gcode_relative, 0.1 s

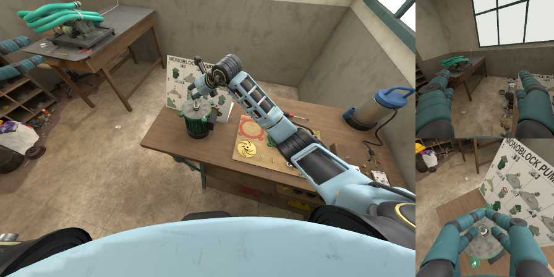R 617 8 282, 54 43 -72, 62 -78 0, 0, tips 19 -6 130, 19 7 130, -19 18 131, -19 -19 131. L 477 427 527, 100 4 -7, 3 -99 -14, 112, tips 19 66 131, 19 -66 131, -19 -66 131, -19 66 131. Base. Camera 123 -3 674, 53 -4 -84, -8 -100 0

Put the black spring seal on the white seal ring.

T1 G91 G1 X0.6 Y0.1 Z0.1
